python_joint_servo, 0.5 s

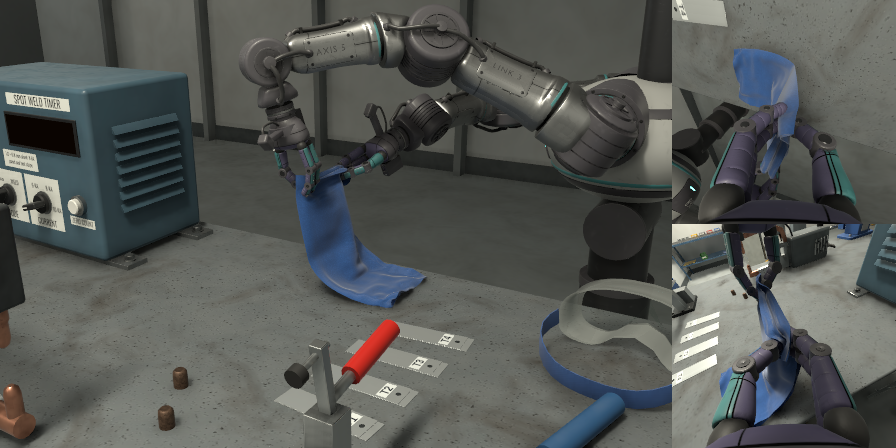R joints 88 -21 90 64 -128 -25 133, 335 295 1004, 32 89 -34, 93 -37 -8, 0, tips 0 -4 98, 8 3 99, -8 3 98. L joints 123 13 -52 52 32 -97 138, 340 388 1007, -23 -14 -96, 97 9 -24, 0, tips 0 4 97, 8 -3 98, -8 -3 98. Torso joints 289. Camera -191 1132 1272, 51 -79 -33, -84 -54 -2
right.servo_j([1.529, -0.363, 1.579, 1.120, -2.234, -0.428, 2.318])
right.gripper.move(0.000)
right.move_thumb(0.000, -0.004, 0.098)
right.move_index(0.008, 0.003, 0.099)
right.move_middle(-0.008, 0.003, 0.098)
left.servo_j([2.155, 0.221, -0.907, 0.903, 0.554, -1.686, 2.404])
left.gripper.move(0.000)
left.move_thumb(0.000, 0.004, 0.097)
left.move_index(0.008, -0.003, 0.098)
left.move_middle(-0.008, -0.003, 0.098)
torso.move(0.289)

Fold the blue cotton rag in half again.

right.servo_j([1.654, -0.343, 1.600, 1.158, -2.050, -0.468, 2.231])
right.move_thumb(0.000, 0.015, 0.086)
right.move_index(0.008, -0.013, 0.090)
right.move_middle(-0.008, -0.010, 0.091)
left.servo_j([2.277, 0.191, -0.937, 0.980, 0.536, -1.690, 2.367])
left.move_thumb(0.000, -0.014, 0.087)
left.move_index(0.008, 0.011, 0.090)
left.move_middle(-0.008, 0.011, 0.090)
